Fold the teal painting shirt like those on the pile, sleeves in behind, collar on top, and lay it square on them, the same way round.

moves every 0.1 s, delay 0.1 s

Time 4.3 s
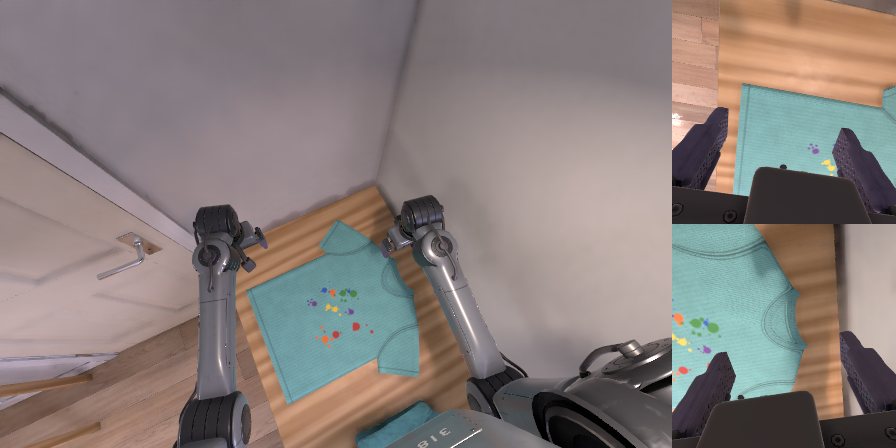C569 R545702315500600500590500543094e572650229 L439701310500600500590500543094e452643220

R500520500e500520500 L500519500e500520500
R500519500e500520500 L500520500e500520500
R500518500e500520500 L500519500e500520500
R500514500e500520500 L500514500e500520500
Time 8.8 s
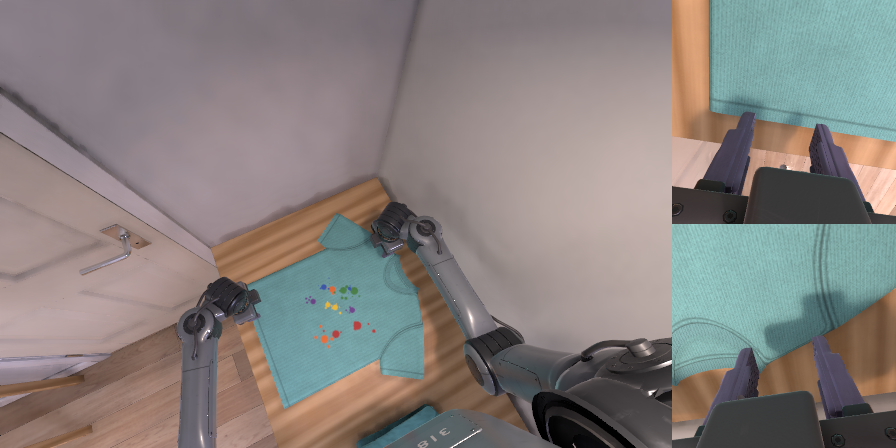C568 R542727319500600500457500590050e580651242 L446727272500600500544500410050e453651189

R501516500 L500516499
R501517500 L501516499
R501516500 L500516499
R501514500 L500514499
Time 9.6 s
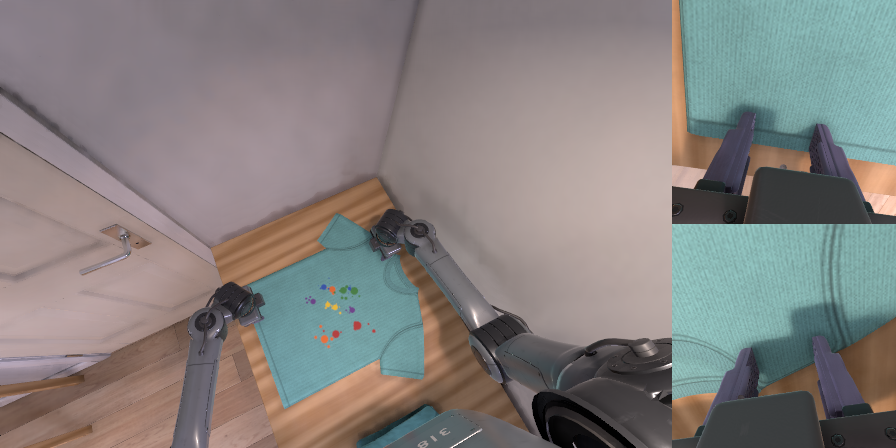C568 R542737319500600500457500590050e583650247 L446737272500600500544500410050e447649191

R500500499
hold
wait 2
R500500499
L500501500
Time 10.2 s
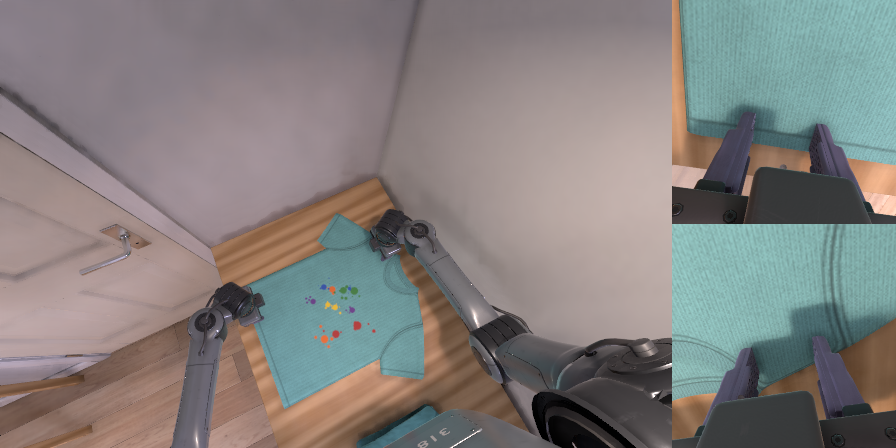C568 R542737319500600500457500590050e583650247 L446737272500600500544500410050e447649191

hold
hold
hold
R500501500
R500502500 L500501500
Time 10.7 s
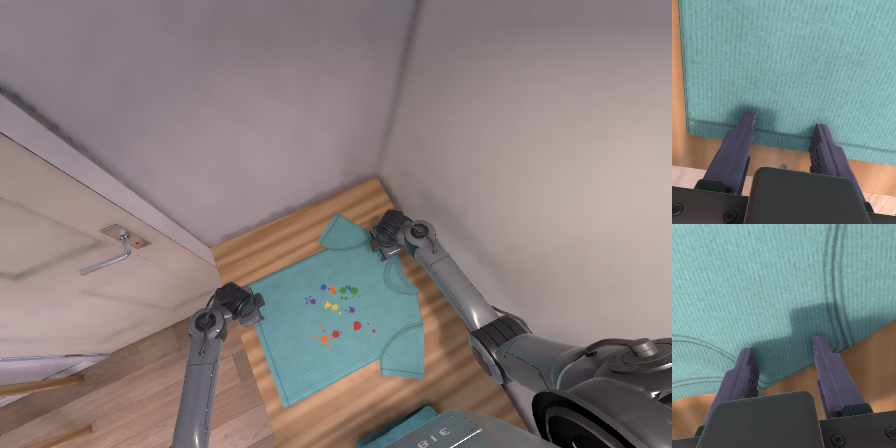C568 R542737319500600500457500590050e583651247 L446738272500600500544500410050e447649191

R500503500 L500502500
R500503500 L500502500
R500503500 L500502500
R500503500 L499502500
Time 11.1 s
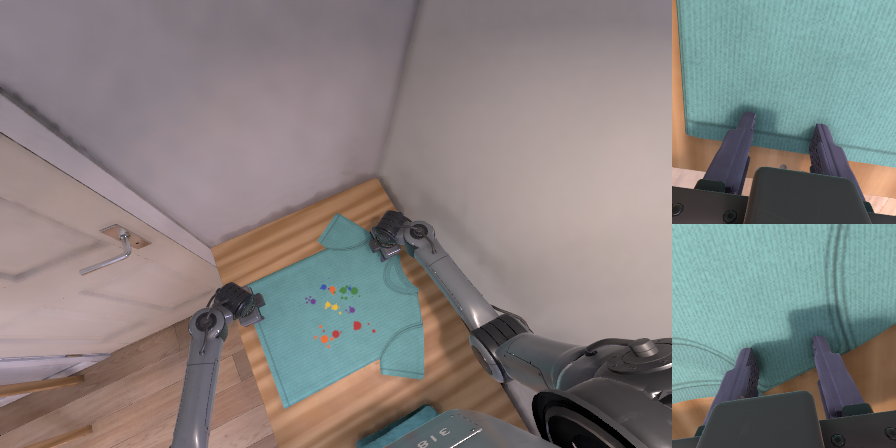C568 R542739319500600500457500590050e583650248 L446738272500600500544500410050e447649191

R500503500 L499502500
R500503500 L500502500
R501504500 L500502500
L500502500
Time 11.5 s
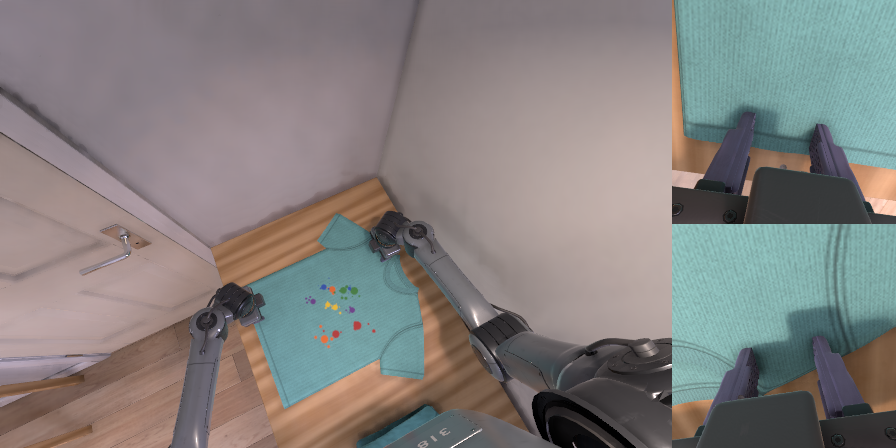C568 R542739319500600500456500590050e583650248 L446739272500600500544500410050e447649191

hold
hold
R501503499501500500497 L500502499500500500497
hold
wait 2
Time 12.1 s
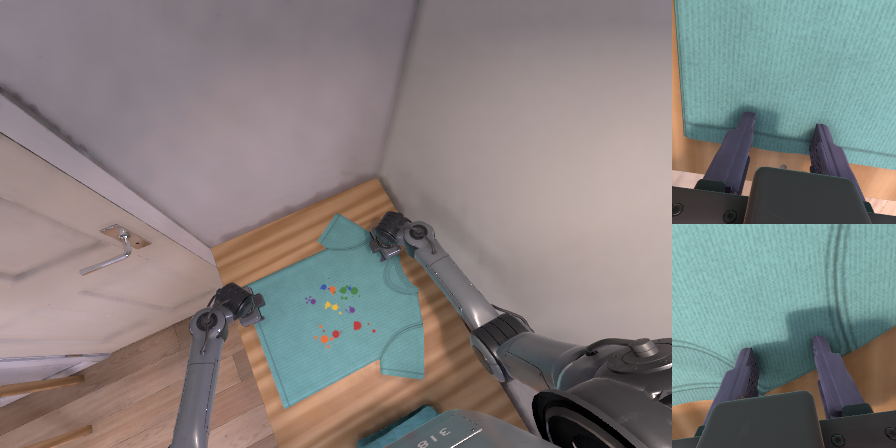C568 R542739319500600500456499590050e584650248 L446739272500600500544500410050e446649191

R500503499500500500497
L500502499500500500497
R501503499500500500497
L500502499500500500497
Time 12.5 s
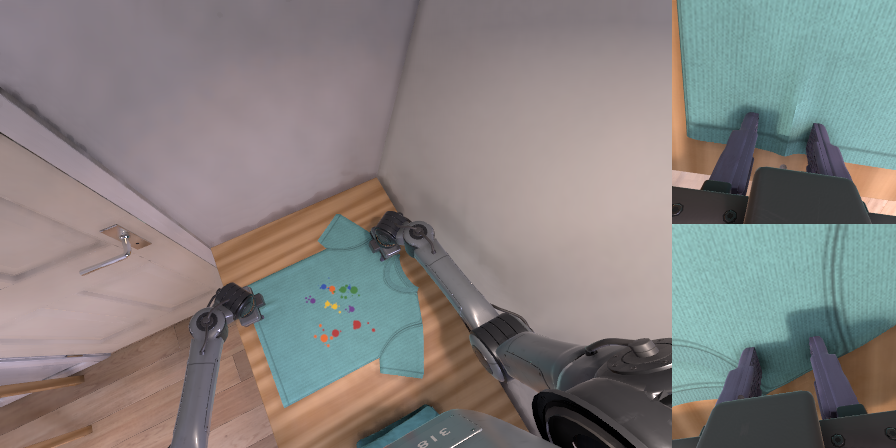C568 R542739319500600500456500590045e584650248 L446739272500600500544500410044e446649191

R501503499500500500497
L501502499500500500497
R500503499500500500497
L501503498499500500497
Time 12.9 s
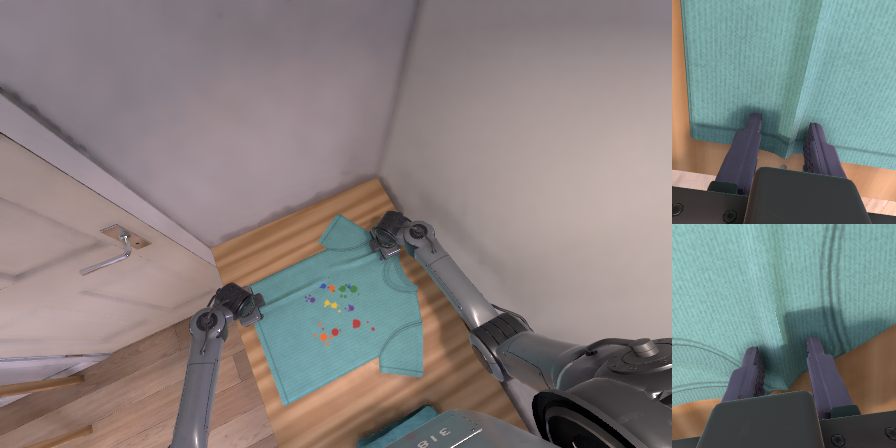C568 R542739319500600500456500590039e584650248 L446739272500600500544500410039e446649191

R501503498500500500497
L500503499500500500497
R501503498500500500497
L501502498500501500497
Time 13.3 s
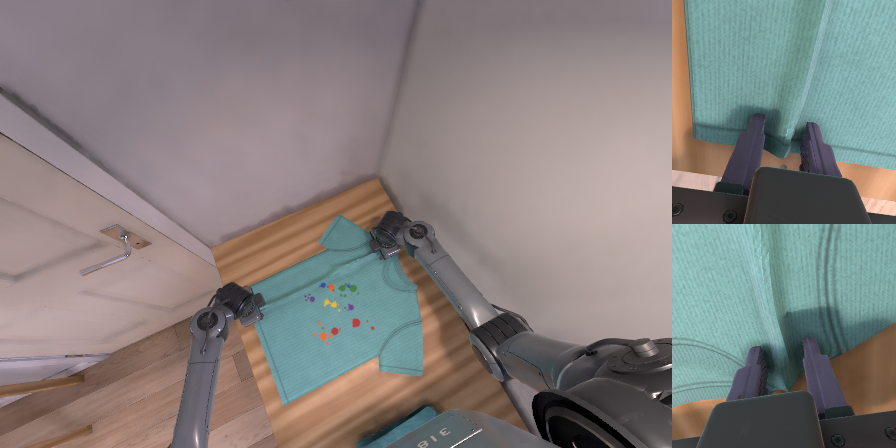C568 R542739319500600500456500590034e584650248 L446739272500600500544500410034e446649191

R501504498500500500497
L501503498500500499497
R501503498500500500497
L500503498500500500497
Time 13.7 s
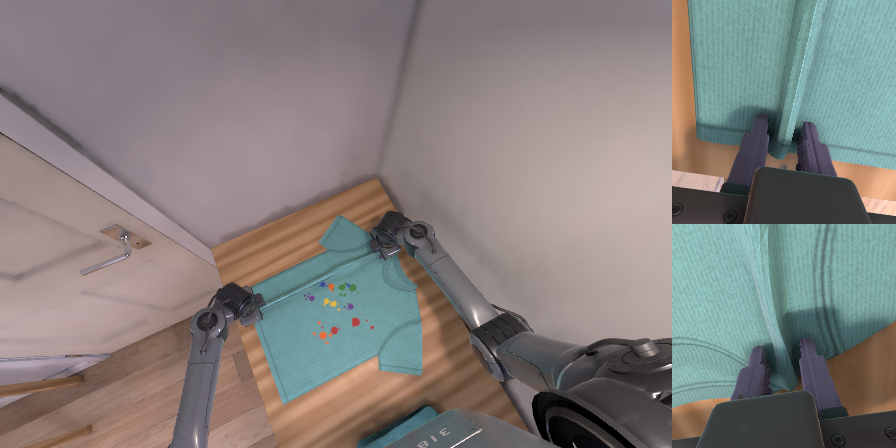C568 R542739319500600500456500590029e584650248 L446739272500600500543500410028e446649191

R501504498500500500497
L501503498499500500497
R500503498500500500497
L500502498500500500497
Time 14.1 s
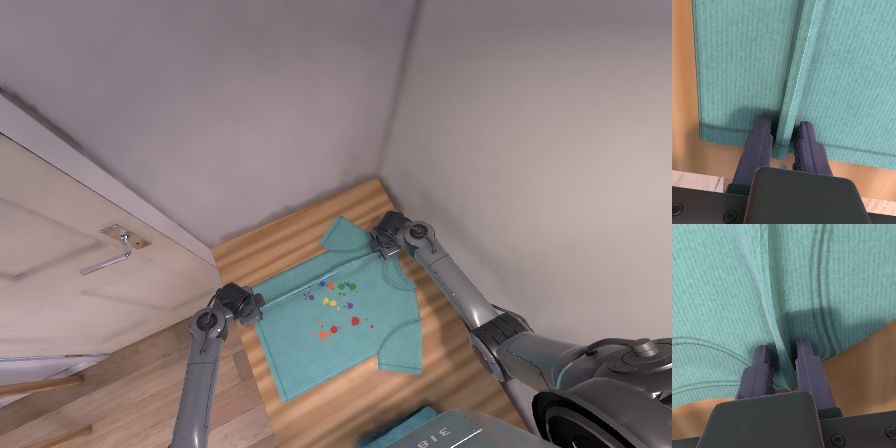C568 R542739319499600500456500590024e584650248 L446739272500600500544500410023e446649191

R501504498500500500497
L500503498500500500497
R501503498500500500497
L500503498499500500497
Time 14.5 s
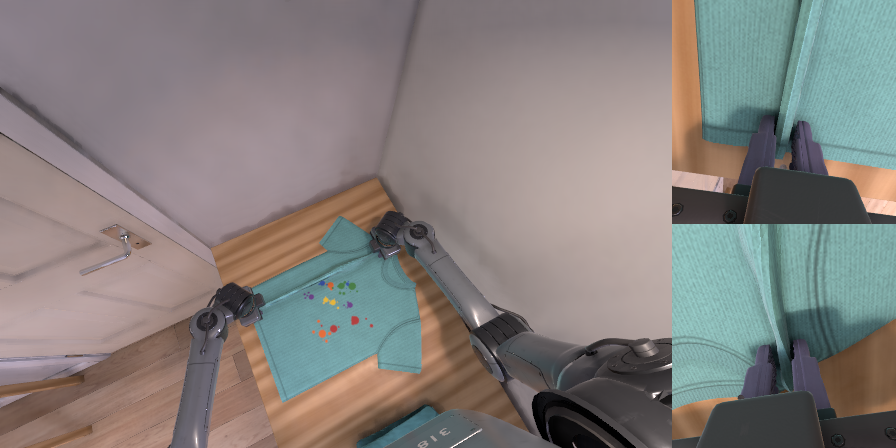C568 R542739319499600500456499590018e584650248 L446739272500600500544500410018e446649191

R500504499500500500497
L501503498500500500497
R501503498500500499497
L500503498500500500497
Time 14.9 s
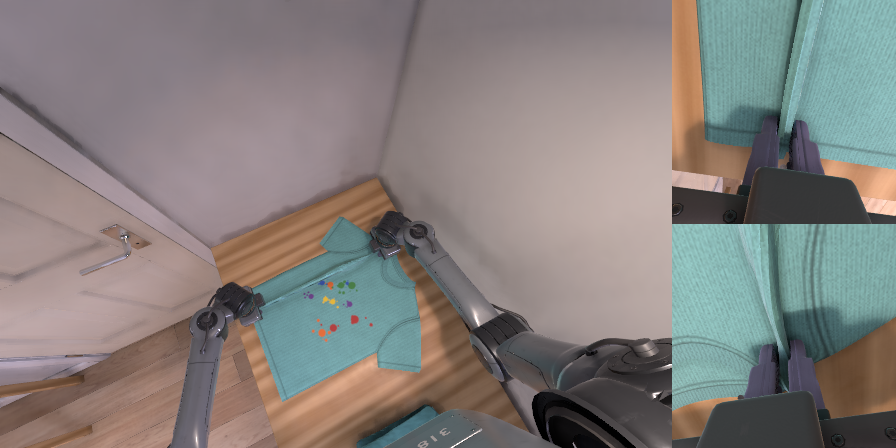C568 R542739319499600500456499590013e584650248 L446739272500600500544500410014e446649191

R501503498500500500497
R501504498 L500503498500500500497
R501504498500500500497
R501503498 L501502498499500500497
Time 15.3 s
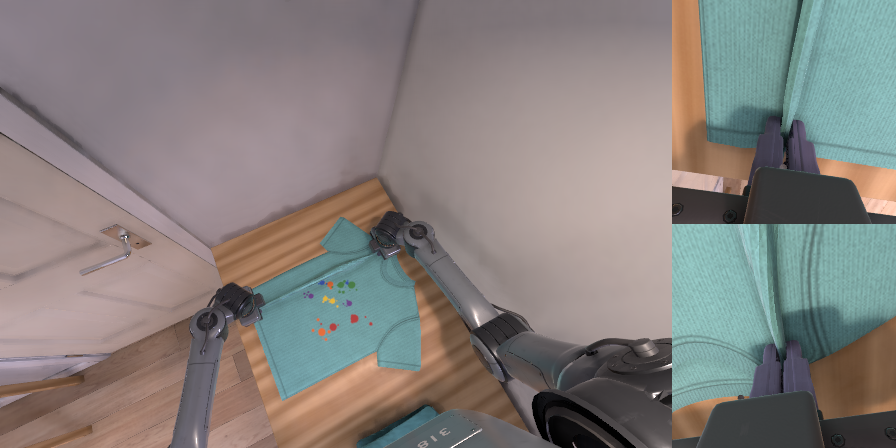C568 R542739319500600501456499590007e584650248 L446739272500600500544500410008e446649191

hold
L500503499
hold
R501504498499500500508
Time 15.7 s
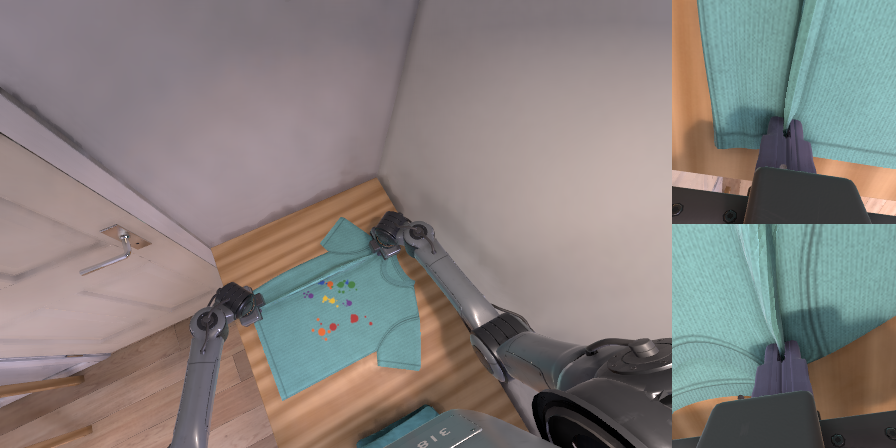C568 R542739319500600501456499590004e584650248 L446739272500600500544500410004e446649192

hold
hold
R501503498
L500502499
R501504498
hold
hold
L500503499
hold
hold
hold
L500502499
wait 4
R501504498500500500490e498500497
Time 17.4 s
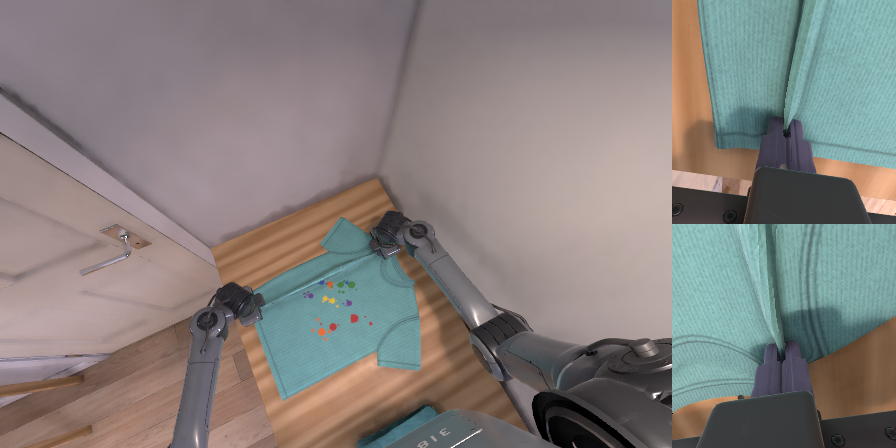C568 R542739319500600500456500590005e584650248 L446739272500600500544500410004e446649192

Re493501491
Re489502488
Re487502488
Re487502489
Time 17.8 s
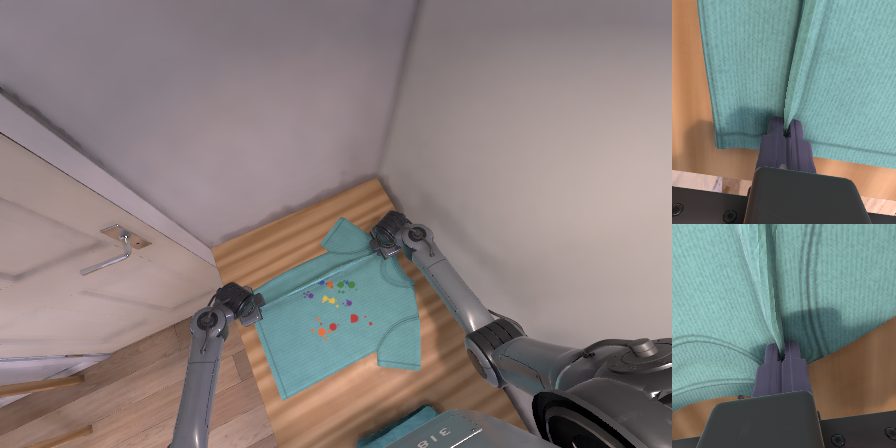C568 R542740319499600500456500590004e580651245 L446739272500600500544500410004e446649192

Re487502491
R501503498e489501492 L501501498
R502500497e495500494 L501498497
R503496496500501499500 L501495496
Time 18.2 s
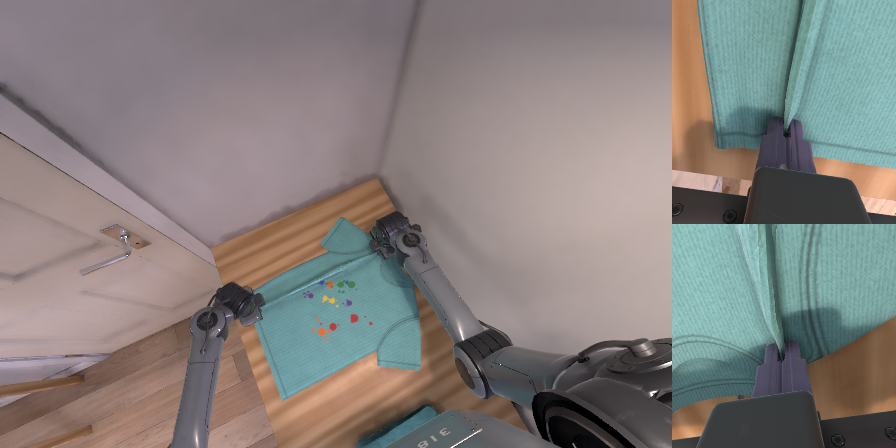C568 R542739319499600500456500590004e575652241 L446739272500600500544500410004e447649191

R503492496 L501492496
R503490496 L501490496501500499500
R503489496 L501488496
R503488494 L502488494
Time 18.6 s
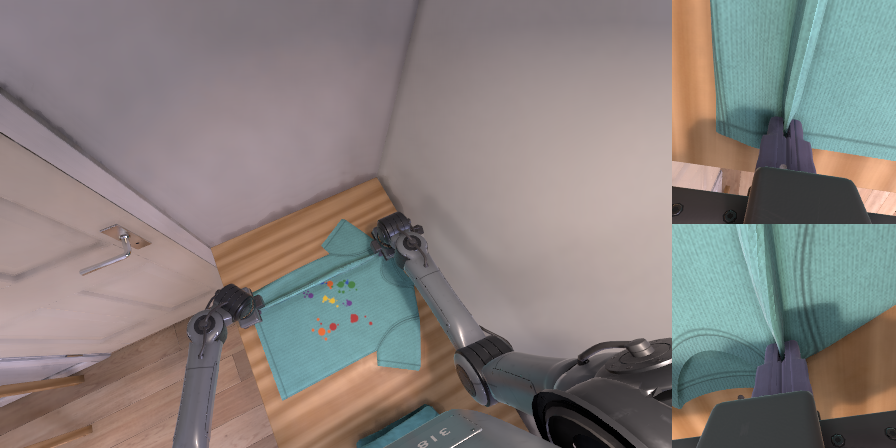C568 R543736317500600500457500590004e576652238 L447736270500600500544500410004e448650188

R503487494 L503488494
R504488493 L503488493
R504487491 L504487491
R505486490 L505486490
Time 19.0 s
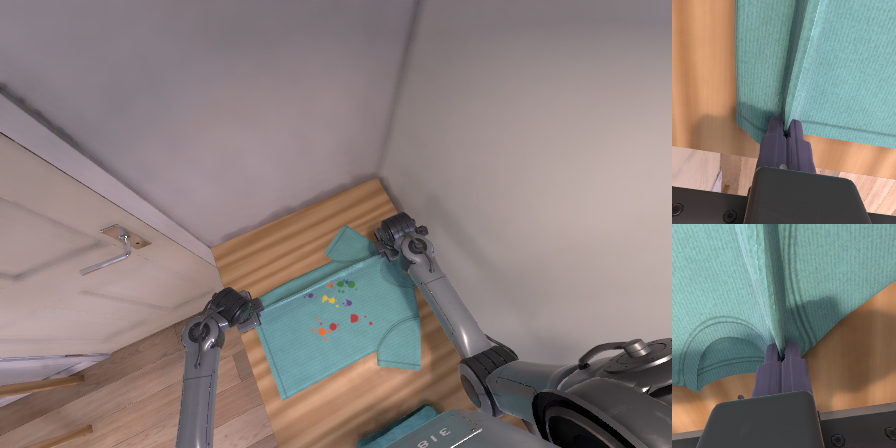C568 R544731315500600500457500590004e577652233 L448730268501600501544500410004e451651184

R505486489 L506486489
R506486488 L505486488
R506486487 L505486487
R506486487 L507486487
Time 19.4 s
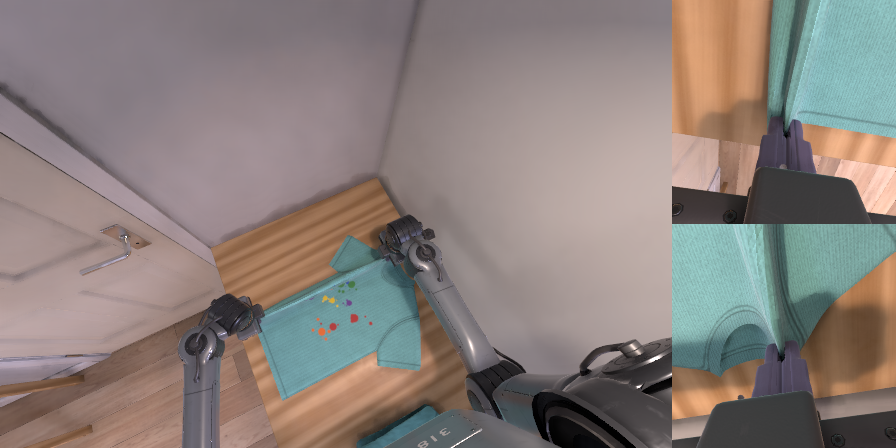C568 R547724310500600500457500590004e579651227 L450724263501600501544500410004e456651179

R507486486 L507486486
R507486486 L507486486
R507486485 L507486485
R507485485 L507485485
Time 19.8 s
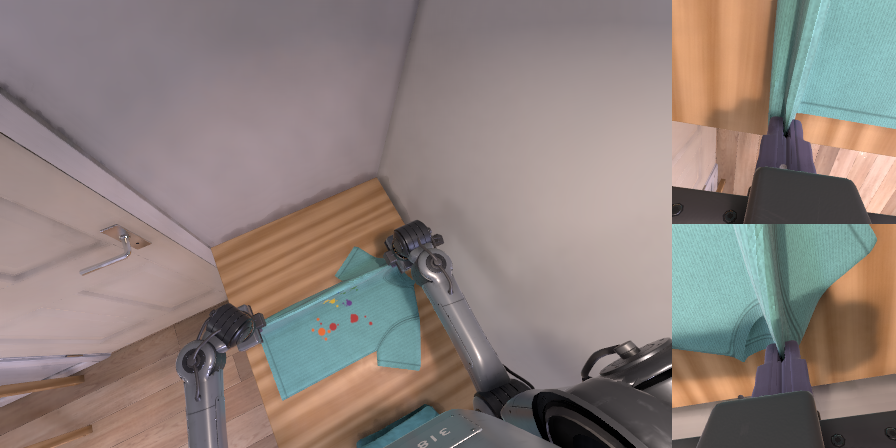C568 R550718304500600500457500590004e581650220 L453718257501600501544500410004e464651173

R507486485 L506486485
R507486485 L507486485
R507486486 L507486486
R507487486 L507487486
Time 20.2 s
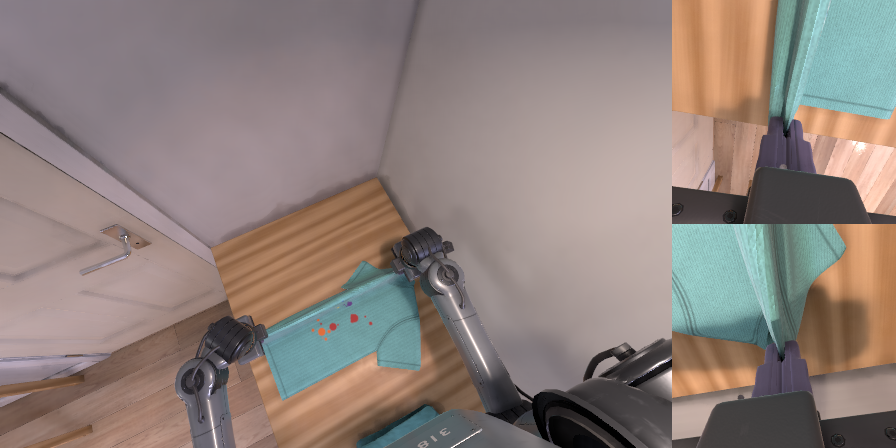C568 R553711297500600500457500590004e583648212 L456711250501600501544500410004e473650167

R507488486 L506487486
R507488485 L506487485
R507488485 L507488486
R506488487 L507489486
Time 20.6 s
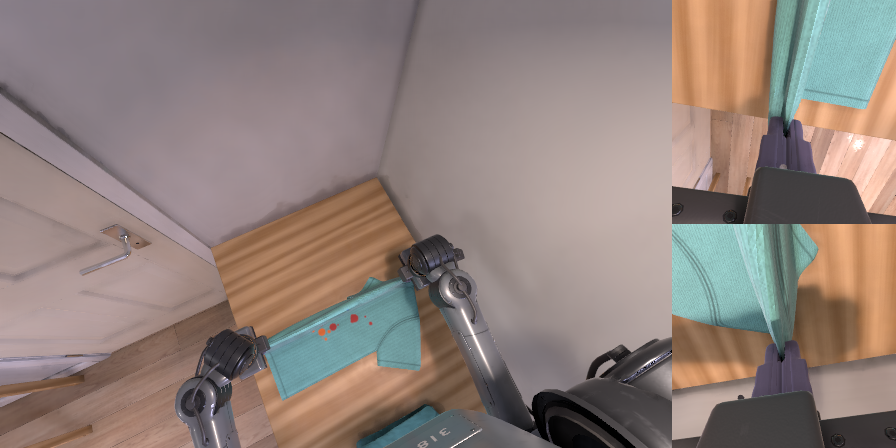C568 R556706291500600500457500590004e584646205 L459705244501600501544500410004e481648162

R506489487e508494487 L506489487
R506490487e509493487 L506490487
R506490487e505493487 L506490487
R505491489e502493488 L505491488
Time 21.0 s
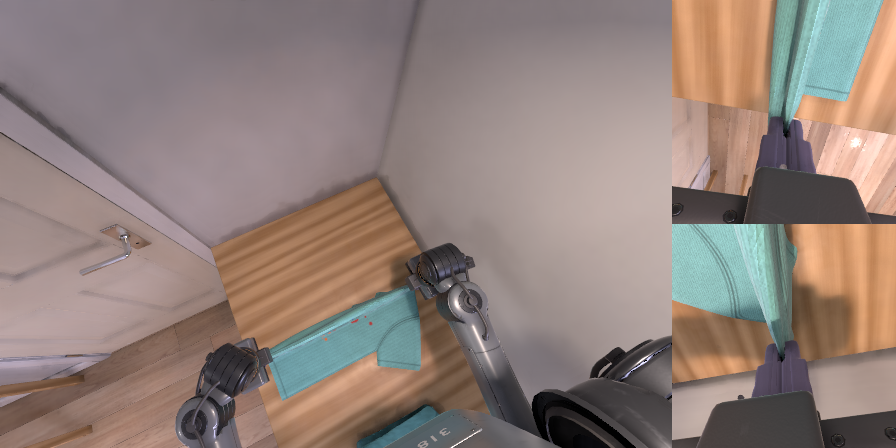C568 R559700285500600500457500590004e586643198 L462700238501600500544500410004e487645158

R506492489e502493488 L505492489
R506492490e502493489 L505492490
R505493491e504494491 L504493491
R504494492e505495492 L504494492
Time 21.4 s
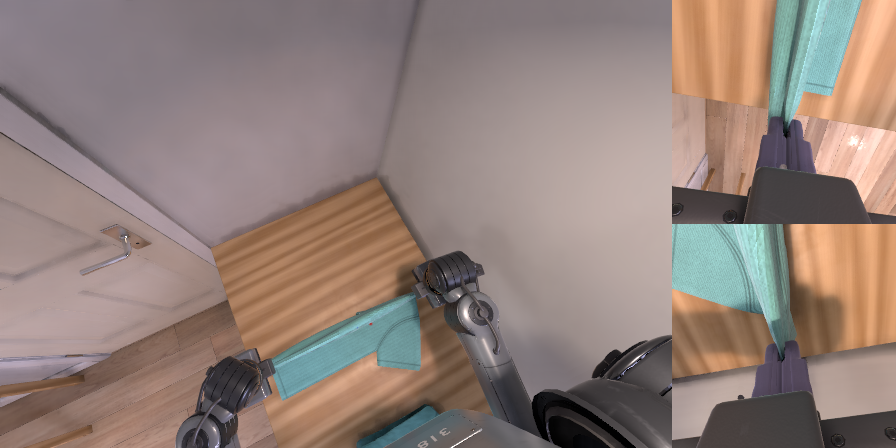C568 R561697280500600500457500590004e587640193 L464696233501600500544500410004e491642153

R503495493e504495493 L504495492
R503496494e502496494 L503496494
Re500498497
hold
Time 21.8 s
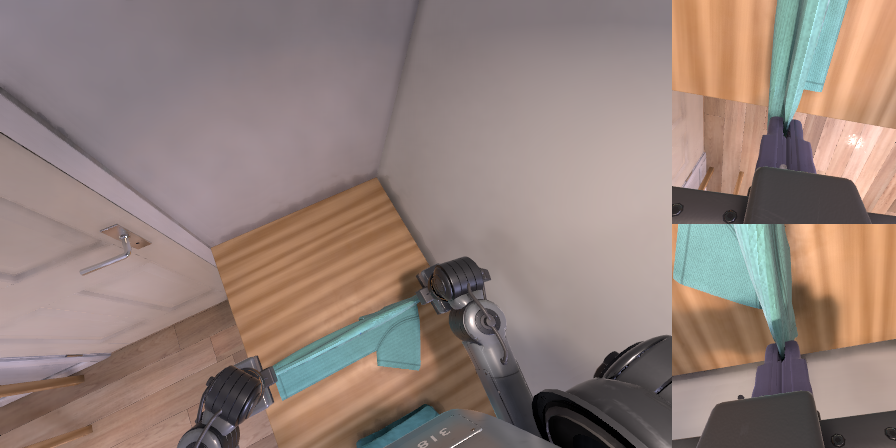C569 R562695277500600500457500590004e588637190 L466694230501600500544500410004e494640151

hold
R500500500
hold
hold
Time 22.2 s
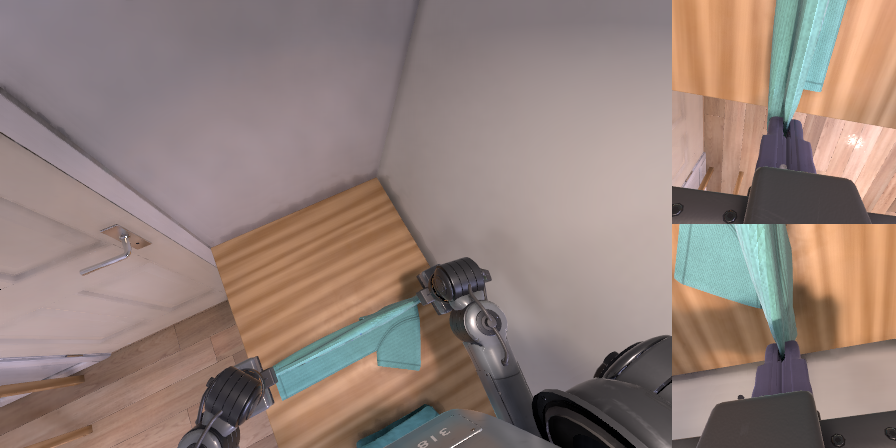C568 R563694277500600500457500590004e588637190 L466694230501600500544500410004e494640151

hold
hold
hold
hold
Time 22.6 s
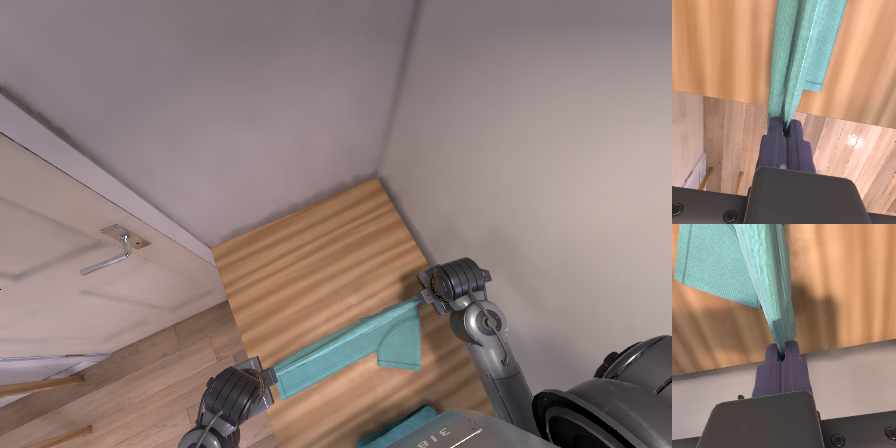C568 R563694277500600500457500590004e588637190 L466694230501600500544500410004e494640151

hold
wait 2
R499502502 L499502502
R499505504500500499500 L498505503499501500500
R498506505 L498507505
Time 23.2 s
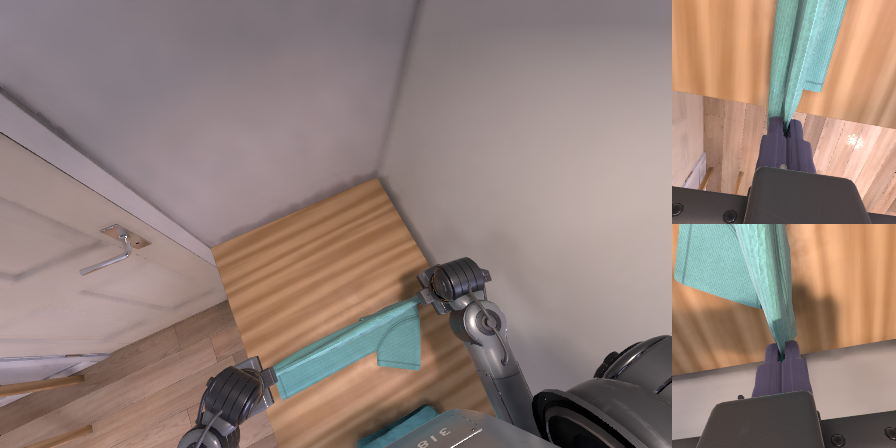C569 R562695277500600500457500590004e588637190 L466694230501600500544500410004e493640151

R498507505 L498507505
R497508505499500500500 L497507505
R497508506 L497508506499500500500
R497508508499500499500 L497509507
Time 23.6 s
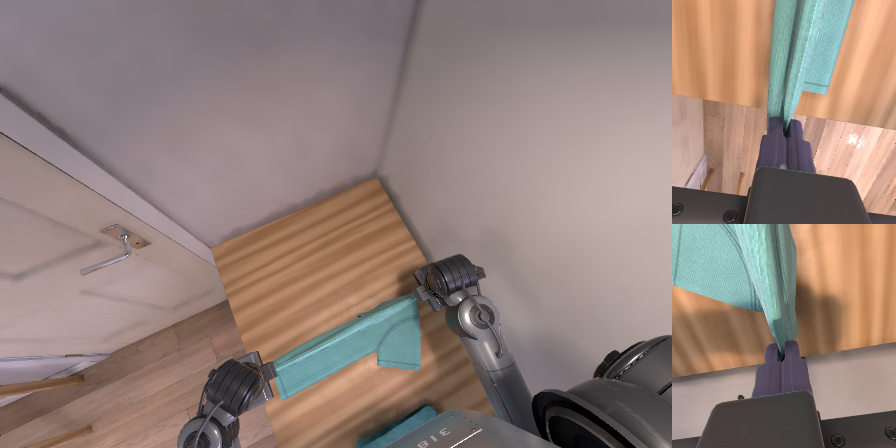C569 R561698279501600499457501590004e589639193 L465698232501600499543499410004e491642153

R498509507 L497510507499500500500
R497510507499499500500 L496510507
R496511508499499500500 L496510508499500500500
R496511509499500499500 L496511508499500499500
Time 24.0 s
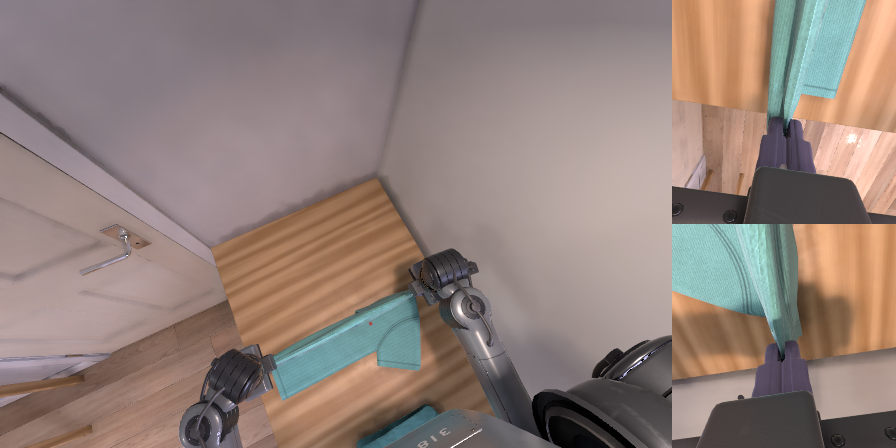C568 R560702282502600498456503590004e588642197 L463702235501600498543498410004e486645156

R497510509499500499500 L496511509499500499500
R497510509498500500500 L496511509498500500500
R496511509 L495511509498500500500
R495511510498500499500 L495511509498500499500
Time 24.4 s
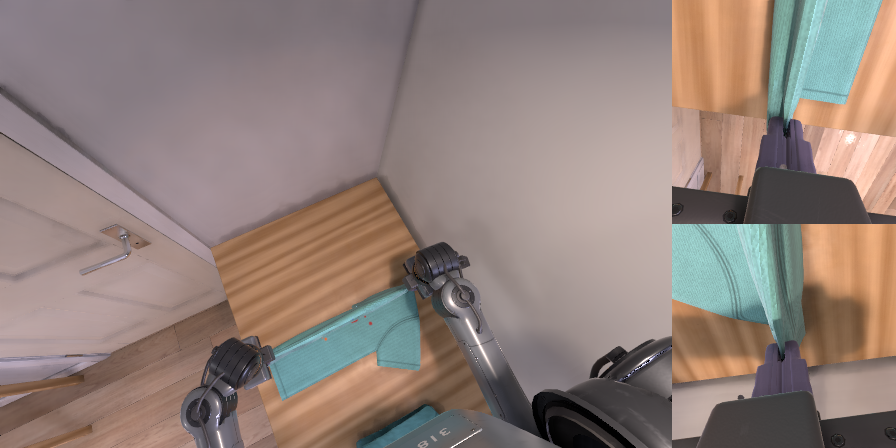C568 R558707286502600496456505590004e586645203 L462707239502600496543495410004e482647160

R496511509497500498500 L496511509498500499500
R496511510497500498500 L496511510497500499500
R495511510497500498500 L495511510497500498500
R495511510497500498500 L495511510497500498500
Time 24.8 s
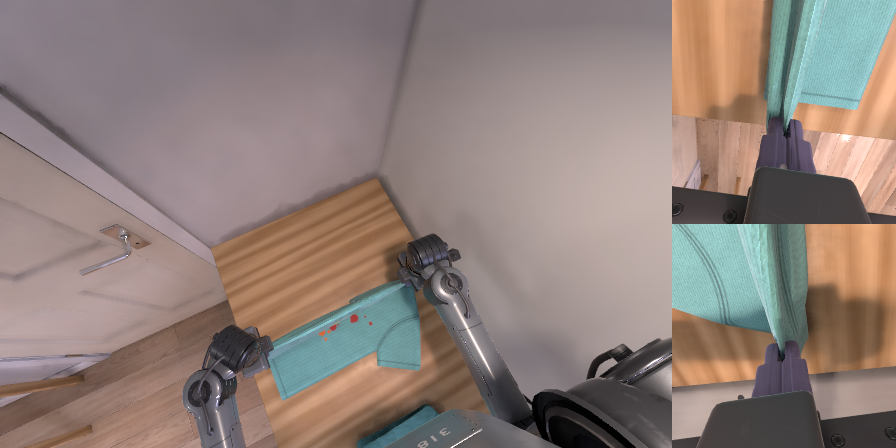C568 R556712290504600492456509590004e585647210 L460712243503600492543491410004e479649166

R496511509497500498500 L495511510496500499500
R496511509496500499500 L495510510496500499500
R495511510496500499500 L496510510497500498500
R495510511497500498500 L496511510497500498500
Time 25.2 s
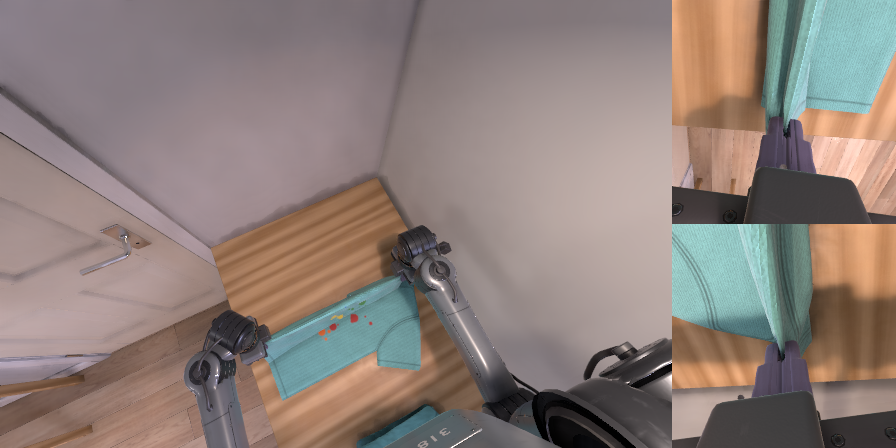C568 R554717294507599487457515589004e583650218 L458717247506599486543485411004e477650174

R496510511497500498500 L495511510497500499500
R495510510497500498500 L494510510497500499500
R494510510497500498500 L494509510496500498500
R495510510496500498500 L495509511496500498500
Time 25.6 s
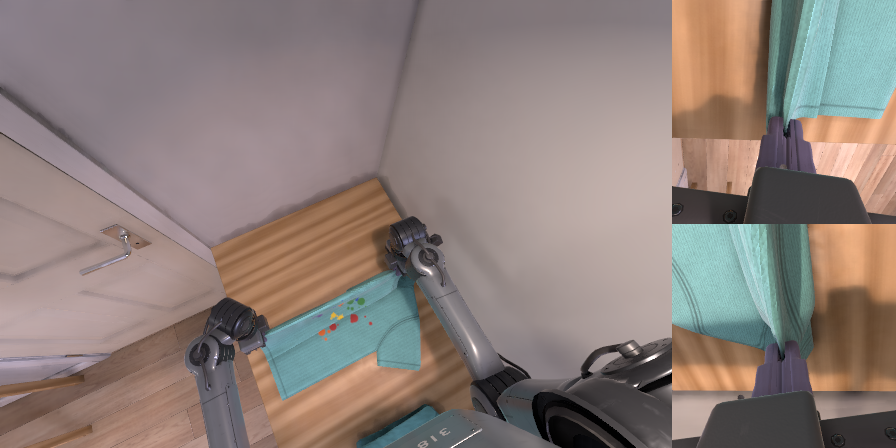C568 R552722299510598482457521588004e580651226 L455722252508598482542480412004e473651182

R496509511496500499500 L496509511496500498500
R495509511496500498500 L495509510496500499500
R495509510496500498500 L495509510496500499500
R496508510496500498500 L495509510496500498500
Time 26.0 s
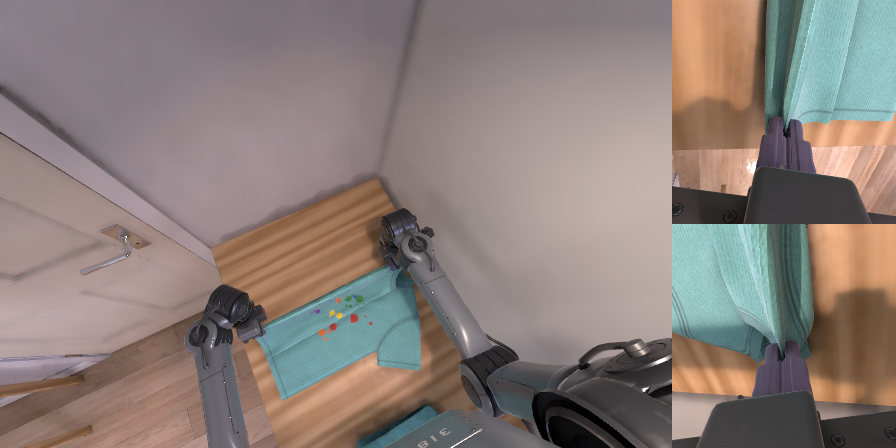C568 R550726303512596476458527587004e577652235 L453726256511596475541473413004e469651190

R496508510496500498500 L495508510496500498500
R495508510496500498500 L495507510496500498500
R495507510496500498500 L495507510497500498500
R495507510497500498500 L495507510497500498500
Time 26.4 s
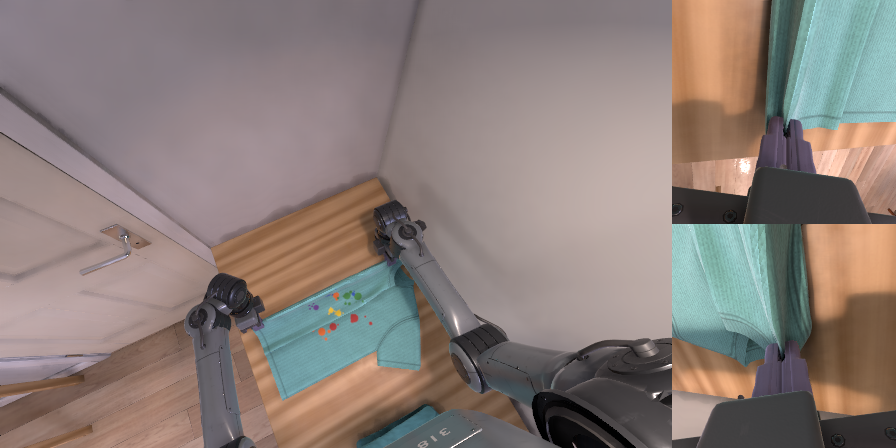C569 R548730308515594470459534585004e573651245 L451730261514594469540466415004e464650199

R496507509497500498500 L495507510496500499500
R496506509496500499500 L495506510496500499500
R495505510496500499500 L495505509497500498500
R495504510497500498500 L496504509497500498500
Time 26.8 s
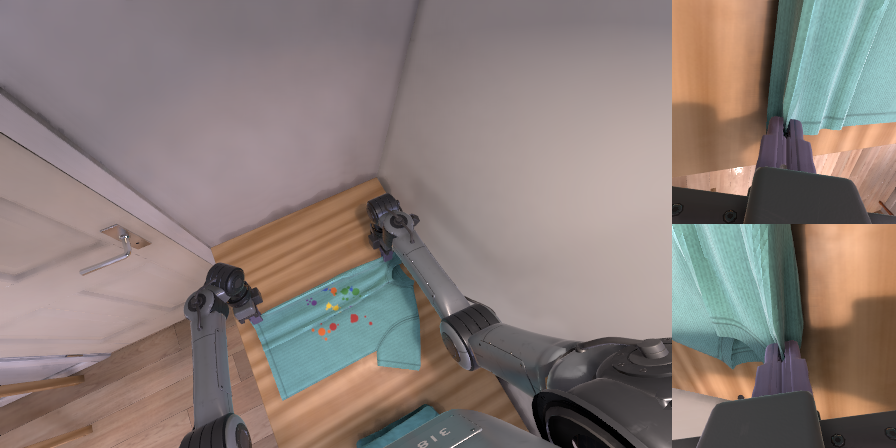C569 R546733312518592465460539583004e569649254 L449733265516592464540460417004e458647208

R496504509497500498500 L496504509497500499500
R497504508497500499500 L496504509497500499500
R496503508497500499500 L496503508497500499500
R496503508498500499500 L496502508498500499500
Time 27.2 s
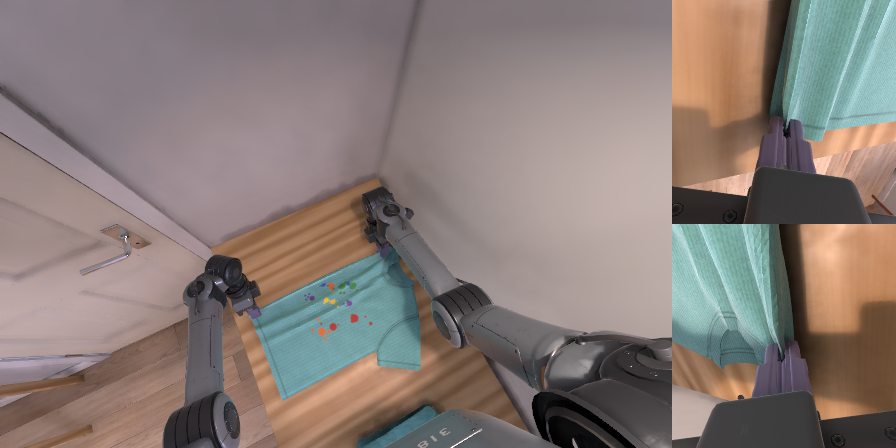C568 R544735316520590460461544581004e565647263 L447735269519590460539456419004e453643217

R496502508498500499500 L497503508498500499500
R497502507498500498500 L497503507498500499500
R497501507498500499500 L497502507498500499500
R498501506498500499500 L497501506
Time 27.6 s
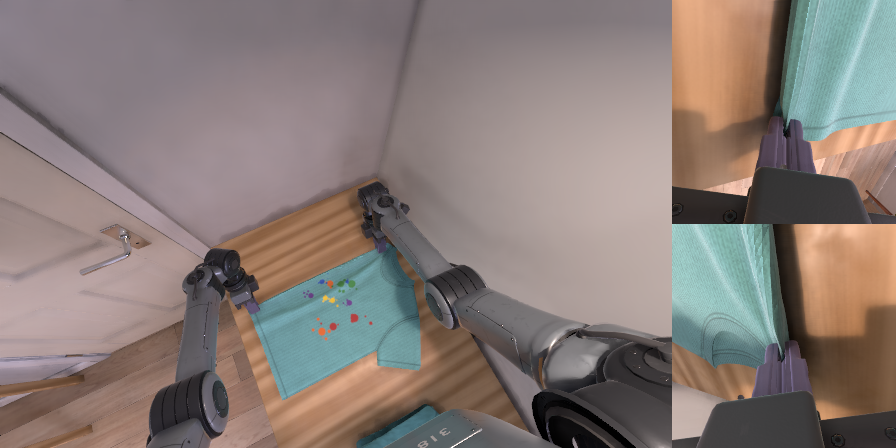C569 R542736319521588457462548579004e562643271 L446736272520588457538452421004e449638225

R498501504 L498501505499500499500
R499501502
hold
hold
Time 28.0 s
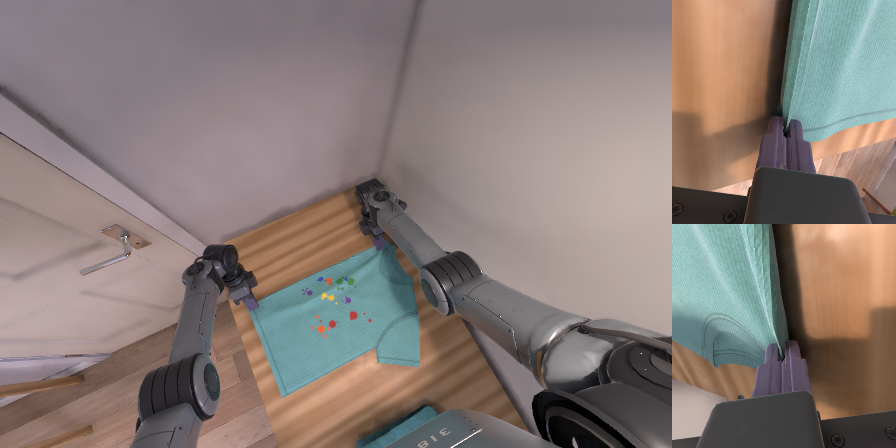C568 R541736321522587456462550578004e559640275 L445736274522587455537450422004e447634231

hold
R500500500499500500500
hold
R500499501500500500521 L500500500500500500521
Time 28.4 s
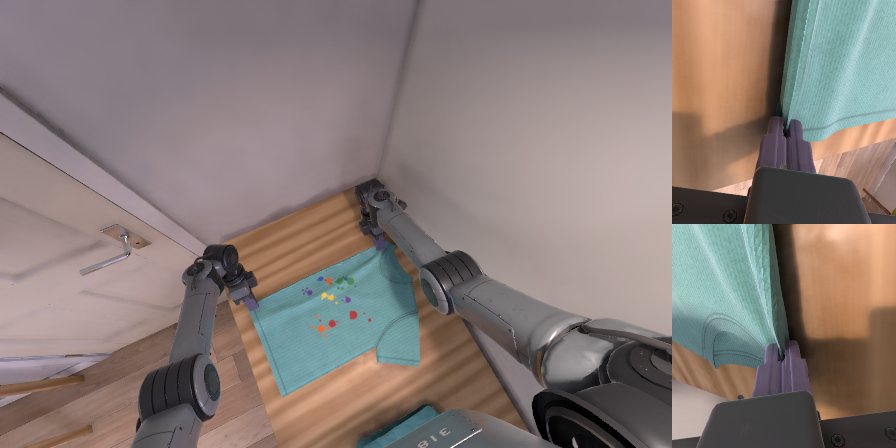C568 R541736321522587455462550578004e559640276 L445736274522587455537450422004e447634231

hold
hold
hold
hold
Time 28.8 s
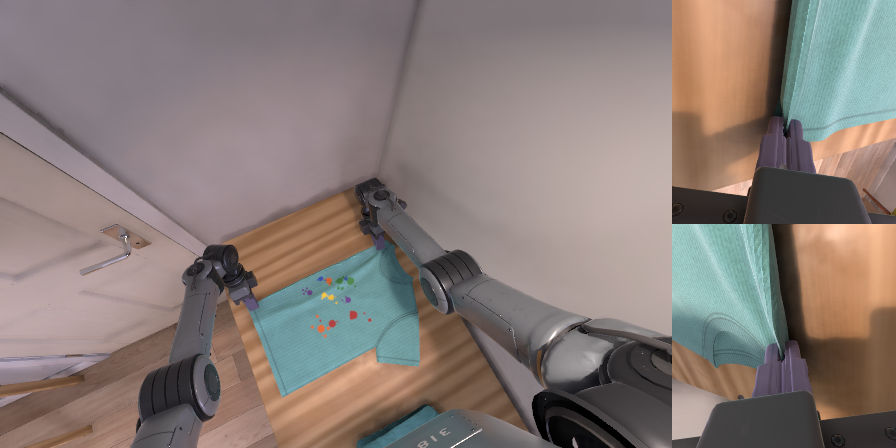C569 R541736321522587455462550578010e559640276 L445736274522587455537450422010e447634231

hold
hold
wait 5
R499498501 L499497501
R499494502 L498493503
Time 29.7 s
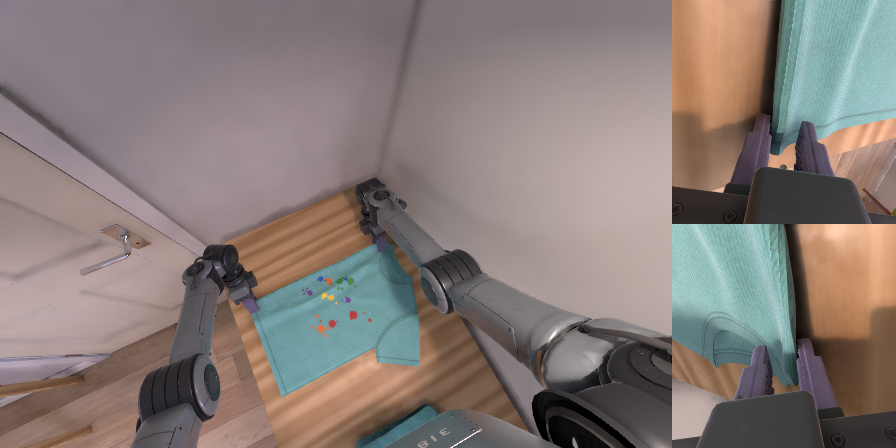C568 R541736321522587455462550578025e559640276 L445736274522587455537450422025e447634231

R498490504 L498490505
R498489504 L498489505
R497489505 L498490504
R497490505 L498490504
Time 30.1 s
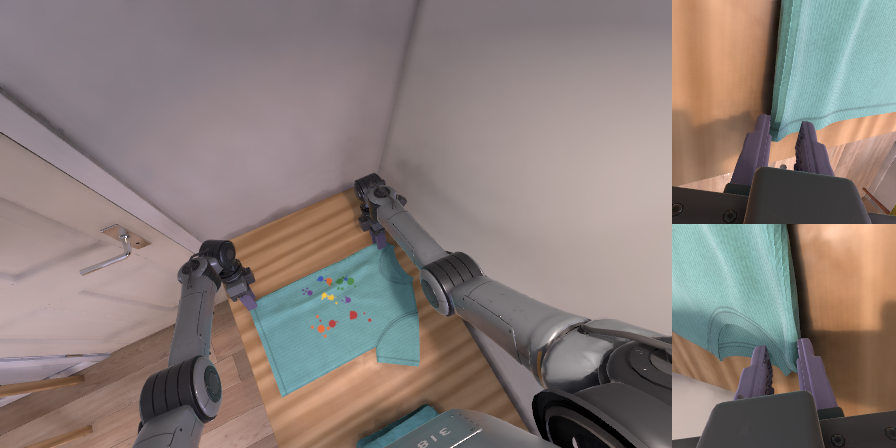C568 R541732323522587455462550578025e560640275 L444732276521587455537450422025e447635230

R498490505 L498490504
R498489505 L498490505
R499492503 L498492503
hold
